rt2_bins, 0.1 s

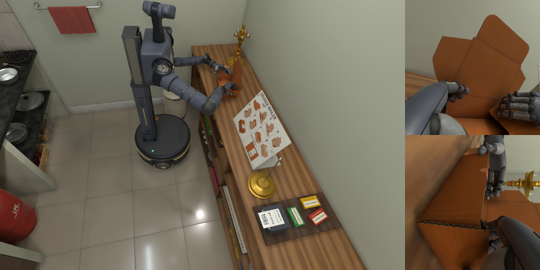R 582 -17 52, 77 9 -63, 1 99 15, 38, tips 13 31 124, 20 88 125, 4 81 126, -12 78 121, -26 78 109. L 513 167 70, 10 -95 -31, -96 -1 -29, 96, tips 16 5 124, 21 -115 119, 4 -116 120, -12 -116 117, -29 -113 96. Base. Camera 189 -1262 1186, 9 59 -80, 100 -6 7

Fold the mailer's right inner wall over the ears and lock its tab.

0 128 128 128 128 128 128 157 128 128 128 128 128 128 128 128 128 128 128 128 128 128 128 128 128 129 128 132 128 0 128 128 128 128 128 128 128 128 128 128 128 128 128 128 128 128 128 128
